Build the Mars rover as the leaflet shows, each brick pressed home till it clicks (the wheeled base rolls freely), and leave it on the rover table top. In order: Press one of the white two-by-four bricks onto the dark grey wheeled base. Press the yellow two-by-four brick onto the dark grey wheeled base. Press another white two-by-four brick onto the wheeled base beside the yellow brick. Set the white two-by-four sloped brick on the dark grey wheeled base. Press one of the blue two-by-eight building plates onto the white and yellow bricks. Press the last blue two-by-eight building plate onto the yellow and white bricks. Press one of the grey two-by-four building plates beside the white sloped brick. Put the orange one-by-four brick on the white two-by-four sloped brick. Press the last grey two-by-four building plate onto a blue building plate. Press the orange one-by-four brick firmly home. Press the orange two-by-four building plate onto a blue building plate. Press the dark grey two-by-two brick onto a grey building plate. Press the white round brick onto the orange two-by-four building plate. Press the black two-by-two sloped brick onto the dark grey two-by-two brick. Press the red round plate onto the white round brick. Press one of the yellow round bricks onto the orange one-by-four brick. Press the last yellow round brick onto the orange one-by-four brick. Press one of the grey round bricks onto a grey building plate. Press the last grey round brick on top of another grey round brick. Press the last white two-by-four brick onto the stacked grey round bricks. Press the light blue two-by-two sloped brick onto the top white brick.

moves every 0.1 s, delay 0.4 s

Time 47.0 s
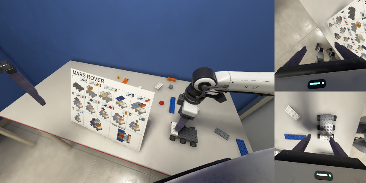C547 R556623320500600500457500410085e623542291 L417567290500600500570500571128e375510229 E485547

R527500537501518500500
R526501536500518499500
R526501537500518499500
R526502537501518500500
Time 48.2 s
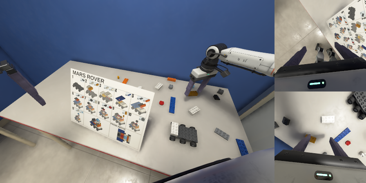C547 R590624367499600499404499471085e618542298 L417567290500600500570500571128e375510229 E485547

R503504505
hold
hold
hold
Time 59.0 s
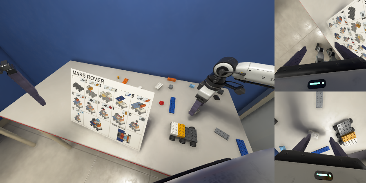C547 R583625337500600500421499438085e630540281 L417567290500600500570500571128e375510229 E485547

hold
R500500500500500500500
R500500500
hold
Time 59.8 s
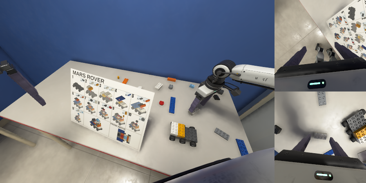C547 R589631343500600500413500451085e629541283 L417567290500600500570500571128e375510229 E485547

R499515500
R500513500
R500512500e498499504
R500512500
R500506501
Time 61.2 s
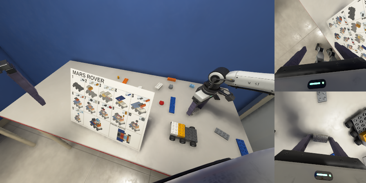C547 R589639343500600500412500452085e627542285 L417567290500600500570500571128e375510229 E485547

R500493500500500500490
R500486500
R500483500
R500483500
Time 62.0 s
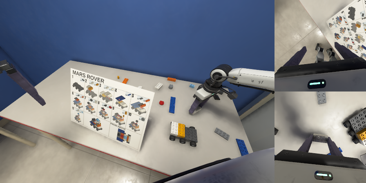C547 R589635343500600500412500452062e628541284 L417567290500600500570500571128e375510229 E485547

R499498500500499500500
R496487500500495500500
R492474500500491500500
R487462500500488500500
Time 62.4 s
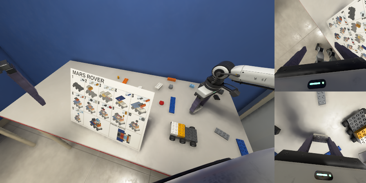C547 R589632343500600500412500452062e629541284 L417567290500600500570500571128e375510229 E485547

R482457499500485500500
R476455499499484500500
R470458499499483500500
R462465499499482500500
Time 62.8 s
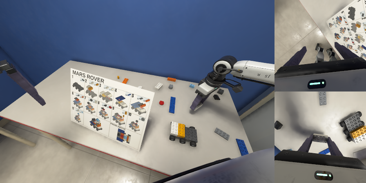C547 R586624343500600500417500444062e629540283 L417567290500600500570500571128e375510229 E485547

R455474498500483500500
R450486498500483500500e477494528
R448495498500483500500e472494531
R447499498500483500500e470495530
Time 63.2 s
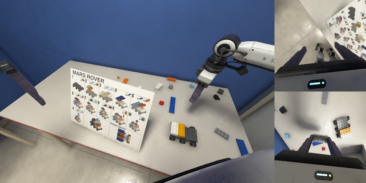C547 R575605342500600500434500425062e627537286 L417567290500600500570500571128e375510229 E485547

R450500498500484500500e469500528
R457500499500487501500e472499522
R467501499500490501500e478499516
R482500499500494501500
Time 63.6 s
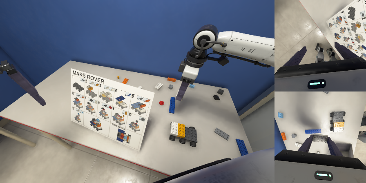C547 R553600341500600500455500410062e617535299 L417567290500600500570500571128e375510229 E485547

hold
hold
R500500500500500500500
hold
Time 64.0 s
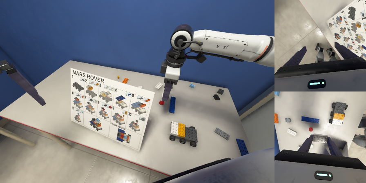C547 R536600341500600500473500404062e605534309 L417567290500600500570500571128e375510229 E485547

hold
B499500494
B499500484
B500500473
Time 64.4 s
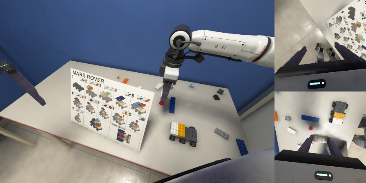C547 R535600341500600500473500404062e604534309 L417567290500600500570500571128e375510229 E485547

R502501500 B500500462
L501500501 B500500452
B500500443
B500500436
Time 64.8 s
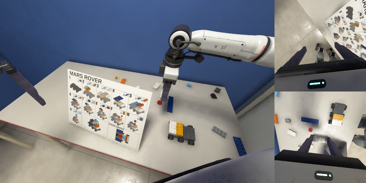C547 R536600341500600500473500404062e603534311 L417567290500600500570500571128e375510228 E485547

L500500501 B500500430
B500500426
R501500500 B500500423
B500500422
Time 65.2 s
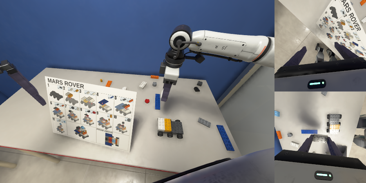C547 R536600341500600500473500404062e602534312 L417567290500600500570500571128e374510226 E485547

B500500422
B500500425
B500500429
B500500434
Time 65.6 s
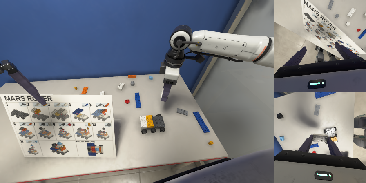C547 R536600341500600500473500404062e602534312 L417567291500600500570500571128e374510226 E485547

B500500441
B500500450
R499499500 B500500459
B500500469
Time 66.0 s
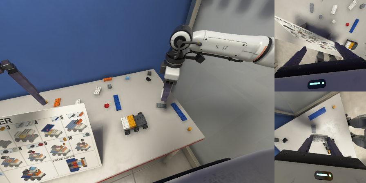C547 R536600341500600500473500404062e602534311 L417567291500600500570500571128e374510226 E485547

R499500500 L499500499 B500500481
R499500500 B500500492
L499500499
R499500500
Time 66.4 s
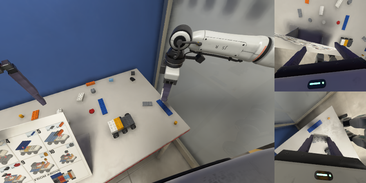C547 R536600341500600500473500404062e603534310 L417567291500600500570500571128e375510228 E485547

hold
hold
R488500495500496500500
R475500490500491500500
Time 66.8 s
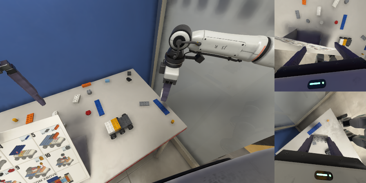C547 R536600341500600500473500404062e604534309 L417567290500600500570500571128e375510229 E485547

R464500487500487500500
R457500484500485500500
R453500482500484500500
R452500482500483501500
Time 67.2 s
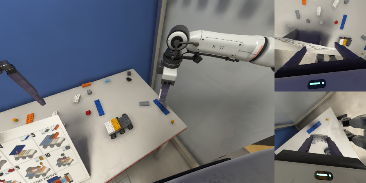C547 R532600339500600500477500403062e602534310 L417567290500600500570500571128e374510229 E485547

R452504482500483501500
R453509482500483501500
R457518484500483501500e460506507
R461527486500483501500
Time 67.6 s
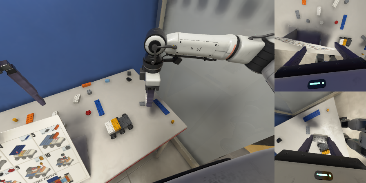C547 R513600332501600500500500400062e589534317 L417567290500600500570500571128e375510229 E485547

R467535488500483501500
R474538490500484501500
R481535493501487501500
R487528495501490501500
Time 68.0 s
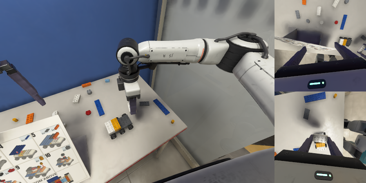C547 R494606325500600500526500404062e571536321 L417567290500600500570500571128e375510229 E485547

R494516497500494500500
R499505499500498500500
hold
hold
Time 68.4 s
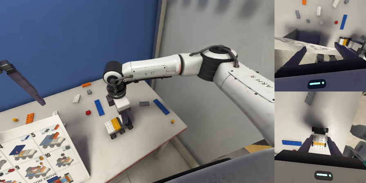C547 R483621321500600500547500412062e558544321 L417567290500600500570500571128e375510229 E485547

hold
R499503501
R498506501
R498506500500499500500
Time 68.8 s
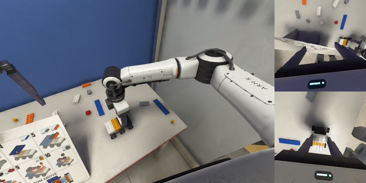C547 R482624320500600500550500413062e557546321 L417567290500600500570500571128e375510229 E485547

R499504500
R499504500
R500506500
R499509500
R499511500
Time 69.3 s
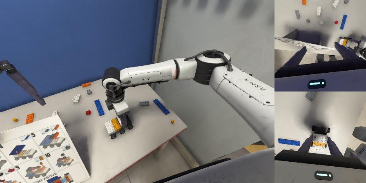C547 R482626320500600500550500413062e556547321 L417567290500600500570500571128e375510229 E485547

R500509499
R500505500
R500502500
hold
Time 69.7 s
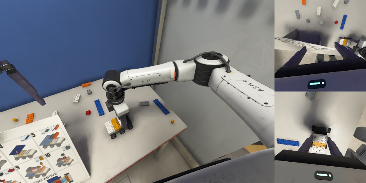C547 R481628320500600500550500414062e556548321 L417567290500600500570500571128e375510229 E485547

hold
hold
hold
R500499501
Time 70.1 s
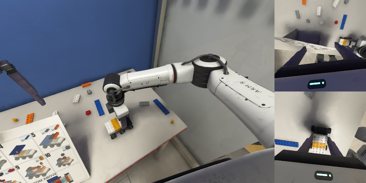C547 R481631320500600500551500414062e555550320 L417567290500600500570500571128e375510229 E485547

R500498501
R500499500
R500502500
R500507500
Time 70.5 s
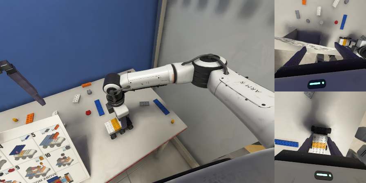C547 R481631320500600500551500414062e555550320 L417567290500600500570500571128e375510229 E485547

R500510500500499500500
R501514500
R501517501
R502516501
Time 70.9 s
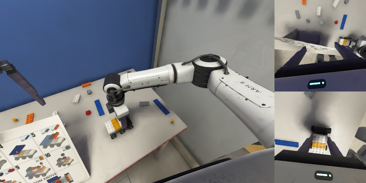C547 R481631320500600500550500414062e555550320 L417567290500600500570500571128e375510229 E485547

R502512501
R502507501
R502502501
R501500501
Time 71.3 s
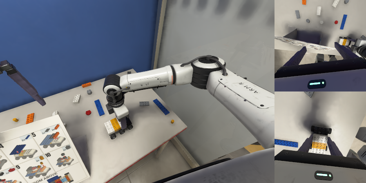C547 R481632321500600500551500414062e555551321 L417567290500600500570500571128e374510230 E485547

hold
R500500500
hold
hold
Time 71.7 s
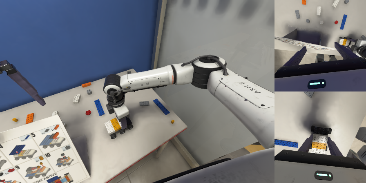C547 R481632320500600500551500414062e555550320 L417567290500600500570500571128e375510229 E485547

R500500500500500500513
hold
hold
hold
R500498500 L498500502500499500460
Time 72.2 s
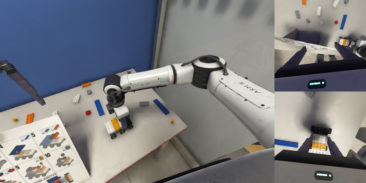C547 R481632320500600500551500414062e555550320 L417567290500600500570500571128e375510229 E485547

R500487500 L491500511500495500460
R500473500 L483500522500490500460
R501462501500499500500 L476501530500486500500
R502456501500497499500 L472501535500483500500
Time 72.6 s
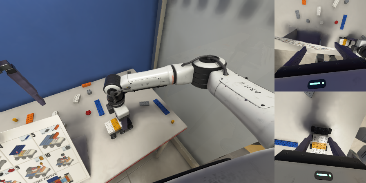C547 R481632320500600500551500414075e555550320 L417567290500600500570500571128e375510229 E485547

R503452501500496499500 L470500538501482501480e508495519
R504450501499497500500 L470503538501482501500e510495521
R507450502499497500500 L472512536501482501500
R510451503500496499500 L474523533501482501500
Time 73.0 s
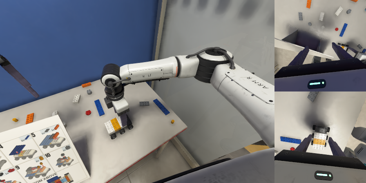C547 R482619321499600500552501415075e556545321 L409567300501600499557500582094e376510233 E485547

R512451505500496499500 L478533527501482501500
R516453506500497500500 L483541521501482500500
R522456508500497500500 L487545517501482501500
R528460510499496499500 L489547515501482501500
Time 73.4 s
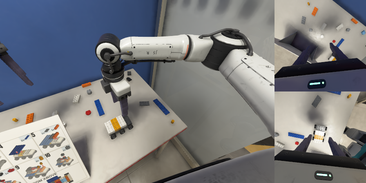C547 R484597321499600500557500418075e559534322 L396570316501600499533501594085e379509242 E485547

R535467512499496499500e529481494 L491548512501482500500e502516511
R540475514500497500500e536480491 L492548510501482500500
R545485516500497500500e539488490 L494548509501482501500
R547493517500496499500e538499490 L495548508501482501500
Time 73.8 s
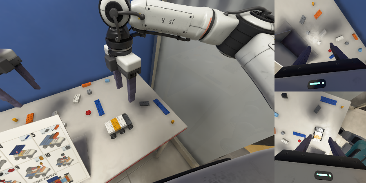C547 R492577324499600500561501421075e565524321 L389588325500600499506501600085e381515250 E485547

R548498517500496499500e538505489 L495548507501482500500
R548499517500497499500e535506488 L495546506501483500500
R546500517500497500500e533508487 L496539505501486500500
R543501516500497500500e528506487 L497530504500489500500
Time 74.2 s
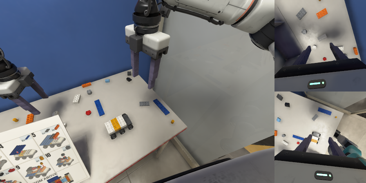C547 R510568331499600500565500424075e580518317 L386609329500600500479500598085e383523256 E485547

R537501513500497499500 L499516502500494500500
R528500510 L500505501
R515500505 L499500500501500501500
hold
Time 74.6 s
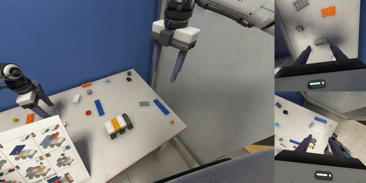C547 R531567338499600500569501428075e596520312 L384628332500600500457500590085e385533261 E485547

R500500500
L500500500
hold
hold
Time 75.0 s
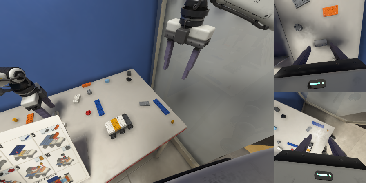C547 R540567342500600500571500429075e604522308 L384630332500600500454500589085e386535262 E485547

L497507500500499500500
L495514501
L496517501
L499515500
L500514500
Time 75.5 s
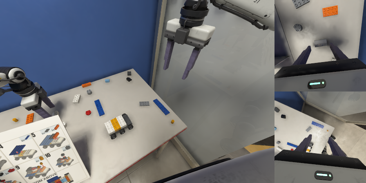C547 R540567342500600500571500429075e604522308 L384631332500600500453500589085e386535262 E485547

L500513500
L500508500
L500503500
hold
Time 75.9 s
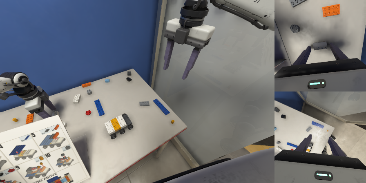C547 R540567342500600500571500429075e604522308 L382637332500600500453500588085e387539263 E485547

L500500500500500500460
L500500500500500500460
L500500500500500500460
hold
L500500500500500500460
